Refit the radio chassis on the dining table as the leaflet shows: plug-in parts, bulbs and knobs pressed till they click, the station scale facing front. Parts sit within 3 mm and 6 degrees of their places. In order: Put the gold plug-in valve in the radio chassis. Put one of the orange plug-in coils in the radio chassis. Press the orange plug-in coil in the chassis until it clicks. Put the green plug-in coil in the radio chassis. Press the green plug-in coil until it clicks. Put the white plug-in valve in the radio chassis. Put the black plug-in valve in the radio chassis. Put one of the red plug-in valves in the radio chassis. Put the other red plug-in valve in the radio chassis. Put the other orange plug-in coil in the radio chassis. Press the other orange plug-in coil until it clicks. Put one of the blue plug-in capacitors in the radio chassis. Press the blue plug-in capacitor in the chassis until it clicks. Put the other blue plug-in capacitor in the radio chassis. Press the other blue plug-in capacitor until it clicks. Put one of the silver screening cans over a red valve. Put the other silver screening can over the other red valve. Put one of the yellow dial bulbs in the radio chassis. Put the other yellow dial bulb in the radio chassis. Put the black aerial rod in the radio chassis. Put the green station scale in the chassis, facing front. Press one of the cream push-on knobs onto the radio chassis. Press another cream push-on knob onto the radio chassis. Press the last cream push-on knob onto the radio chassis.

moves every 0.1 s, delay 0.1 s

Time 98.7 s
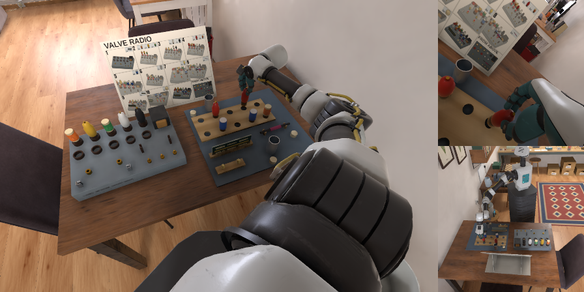C554 R529644426499600499460500592018t515529624i523561625m506563625r490542556l478542551e565586327 E451553

R494494496501500499500 B516538501
B513530501
hold
hold
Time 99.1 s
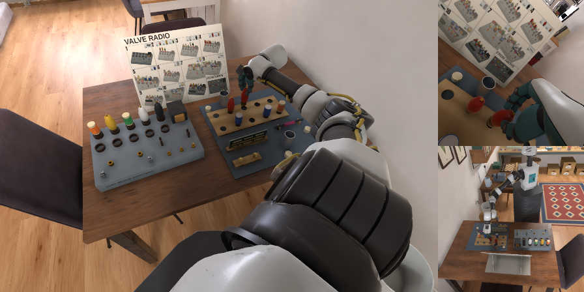C554 R531642426501600501460500592018t515529624i523561625m506563625r490542556l478542551e570586329 E451553

hold
hold
hold
hold
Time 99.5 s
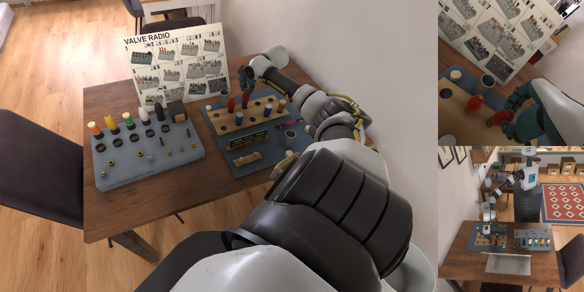C554 R530644426500600500460500592018t515529624i523561625m506563625r490542556l478542551e566587327 E451553

hold
hold
hold
hold
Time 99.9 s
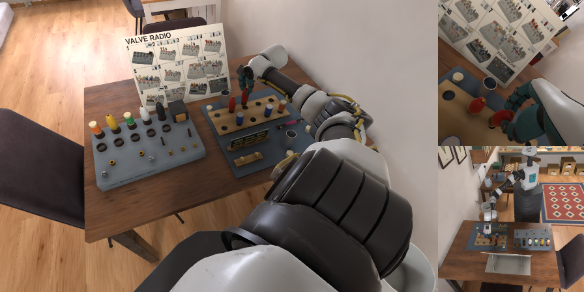C554 R530643426500600500460500592018t515529624i523561625m506563625r490542556l478542551e568586328 E451553

R500498498
R498494497
R494479495
R488464493
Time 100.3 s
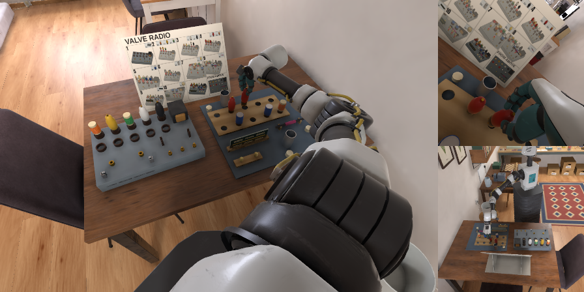C554 R530643426500600500460500592018t515529624i523561625m506563625r490542556l478542551e567586328 E451553

R483453491t501513497m500492496r500501500
R477453487t501512497i500495499
R468464483t501514496i500494498
R460479479t501516496i499493498m500491496
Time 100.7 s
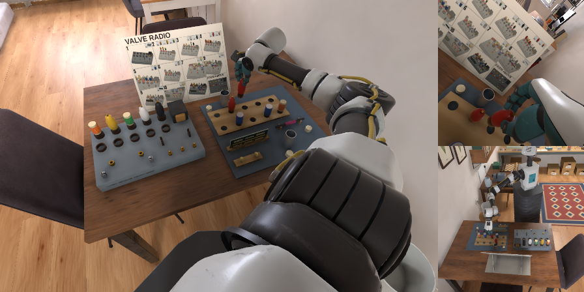C554 R523627423500600500460500592018t515529624i523561625m506563625r490543556l478542551e573574330 E451553

R452491476t501518495m500490496
R449496474
R446498473m499490495
R445498473t502517495i499493498
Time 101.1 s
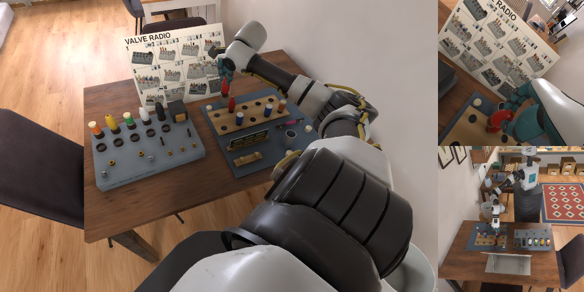C554 R506622414500600500460500592017t515529624i524561625m507563625r490543556l478542551e566585329 E451553

R445498473
R445499473t502514496i499494498m500491496
R445499473t501511497i499496499m500492497
R446499473
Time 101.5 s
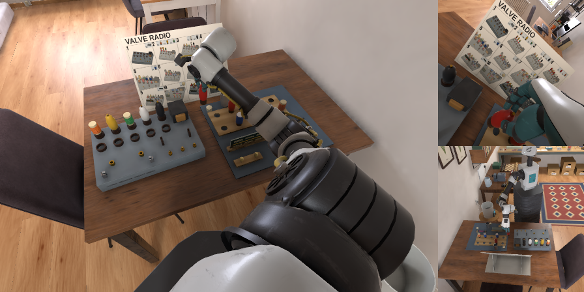C554 R484622404500600500460500592017t515529624i524561625m506563625r490543556l478542551e544605326 E451553

R447499473m500493497
R447499473
R446500473
R447502473
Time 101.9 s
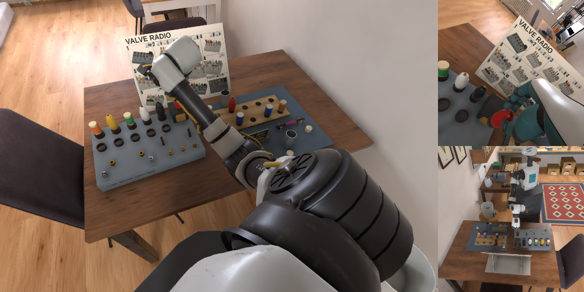C554 R463622394500600500460500592017t515529624i524561625m506563625r490543556l478542551e516614317 E451553

R447504473
R448505474
R448506474
R452507476
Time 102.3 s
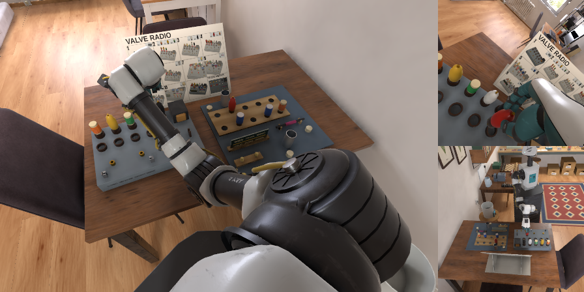C554 R442624384500600500460500592017t515529624i524561625m506563625r490543556l478542551e494614306 E451553

R461511480
R474517485
R486523492
R495525496
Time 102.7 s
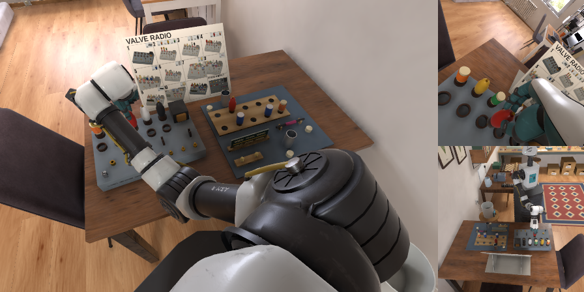C554 R427628377501600500460500592017t515529624i524561625m506563625r490543556l478542551e483612298 E451553

R499517498
hold
R500498499
hold
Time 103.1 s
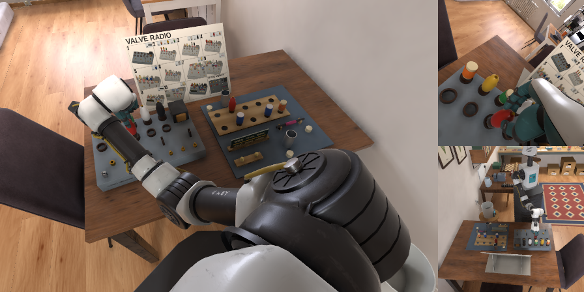C554 R424637375500600500460500592017t515529624i524561625m506563625r490543556l478542551e483614295 E451553

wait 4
R500498499
hold
hold
R499497499502500500500
R499498499504500500500
R499499498504500500500
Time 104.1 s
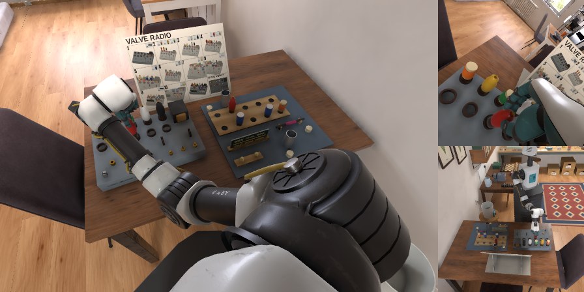C554 R424636376500600501460499592017t515529624i524561625m506563625r490543556l478542551e483614295 E451553

R500500498
R500500499
R500501499
R500503499
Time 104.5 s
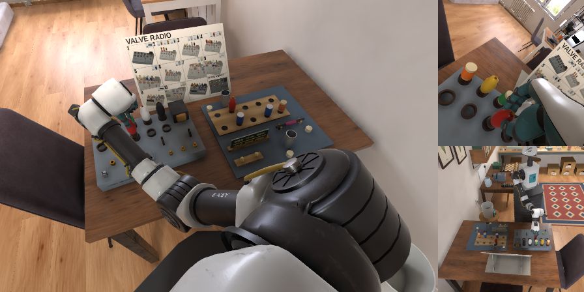C554 R424637376500600504460496592017t515529624i524561625m506563625r490543556l478542551e483615294 E451553

R500504498
R500505498
R500505499
hold
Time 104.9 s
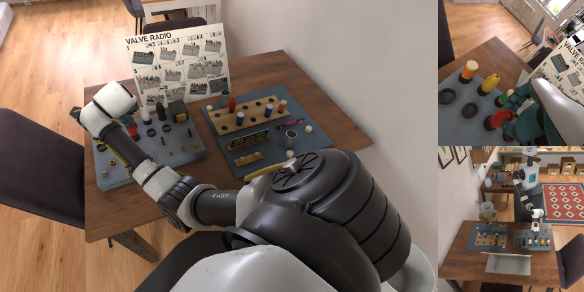C554 R424639376500600504460496592017t515529624i524561625m506563625r490543556l478542551e484615294 E451553

R501500499
hold
hold
hold
R500503498t502517495i499492497m499490495
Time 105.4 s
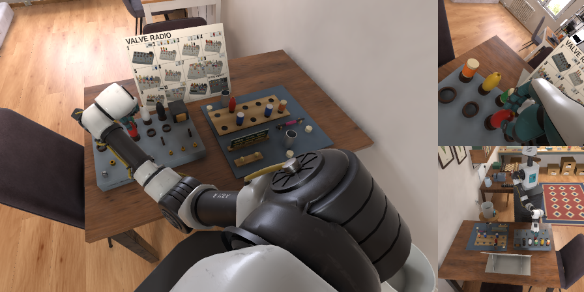C554 R424640376500600504460496592017t515529624i524561625m506563625r490543556l478542551e484615294 E451553

R501509498t502520494i498490497m499488495
R502516497t502521493m499487494
R503523496t503524492i498489496m500486494
R503524496t503528489i498488495m500487495
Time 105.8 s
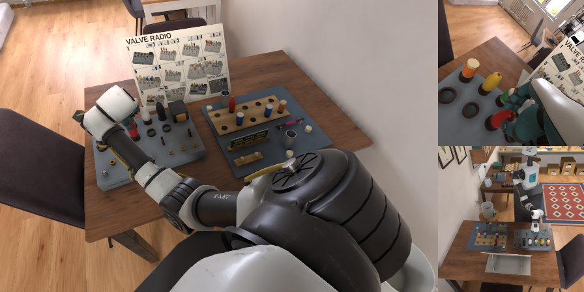C554 R424641377499600506460494592017t515529624i523560625m505562624r490543556l478542551e484616294 E451553

Rt503531488i498486495m500485494
Rt503531488
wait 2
R501514499
R500506500
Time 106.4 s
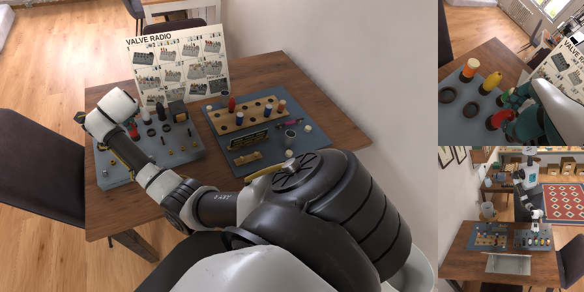C554 R423642377498600507460493592016t515530624i524560625m506563625r490543556l478542551e484616295 E451553

R500500500
R500495500
R500495500
hold
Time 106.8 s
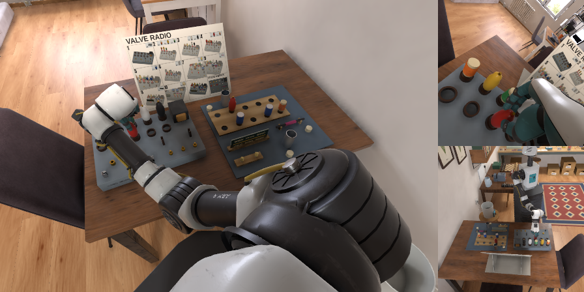C554 R424641376500600504460497592016t515530624i524559625m506562625r490543556l478542551e484615293 E451553

hold
Rt502524491i498491496m500489495
R501495500t501508498i499497499m500496499
R503485501t500499500i500501500m500501500
R507474503t500497500i500503500m500503500
R516475508t499495500i500505500m500506500
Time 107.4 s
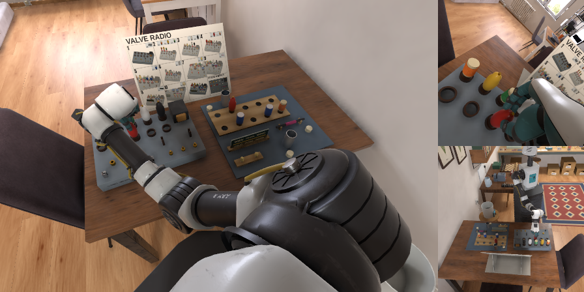C554 R424640376500600504460496592017t516529624i524560625m506562625r490543556l478542551e484615294 E451553

R527487512499500500500t499491500i500511500m500510500r500500503l500499504
R539498518i500510500r500499504l500499503
R547501522t500496500r500498507l501498506
R550503523t500499500m500501500r500499504l501499503
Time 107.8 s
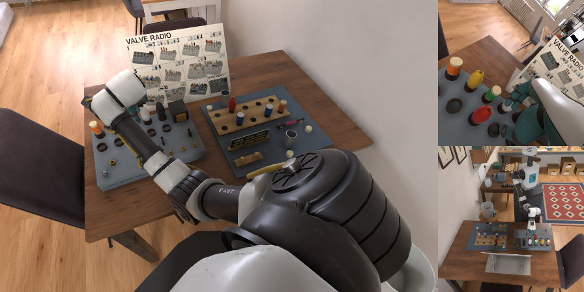C554 R434634381500600504460497592034t515521624i524570625m506572625r490542559l478541554e491616300 E451553

R551502524499500500500r500501503l500500503
R550503523r500500502l500500502
R551503524r500500502
R551504524
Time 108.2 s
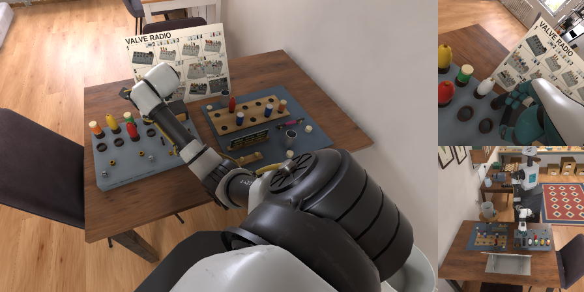C554 R454635391500600503460498592037t515520624i524573625m506573625r490542564l478540558e509619309 E451553

R550503524r500499501l501500501
R550504523499500500500
R550504524r500499501
R550503524
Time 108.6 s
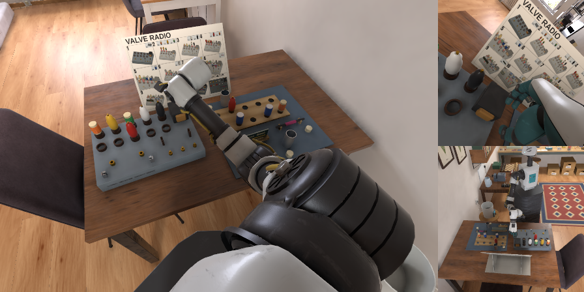C554 R474638401500600502460498592037t515520624i524573625m506573625r490541565l479539559e531615317 E451553

R550503524
R550503524
R551504524499501500500
R549504523
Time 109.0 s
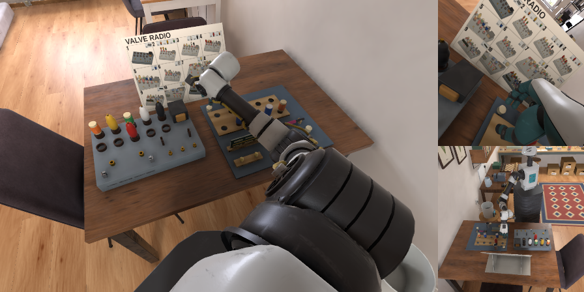C554 R494640411500600501460499592037t515520624i524573625m506573625r490540566l479539559e550605323 E451553

R547503522
R538502518
R529501513
R516500507
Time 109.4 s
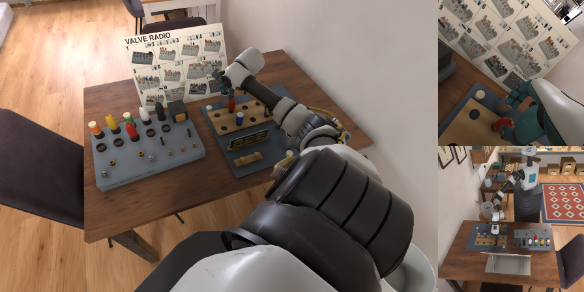C554 R511642419500600500461500592037t515520624i524573625m506573625r490540566l479539559e561595326 E451553

hold
R500497499
hold
hold
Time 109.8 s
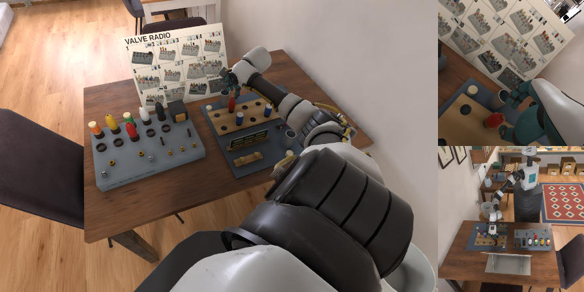C554 R517642422500600500461500592037t515520624i524573625m506573625r490540566l479539559e562593327 E451553

hold
hold
R499499498
hold
R499499498
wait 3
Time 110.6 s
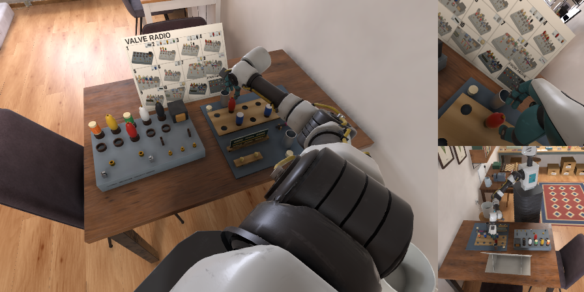C554 R516643422500600500461500592037t515520624i524573625m506573625r490540566l479539559e562593327 E451553

R500508499
R500518499
R500522498
R500518498
R500510498
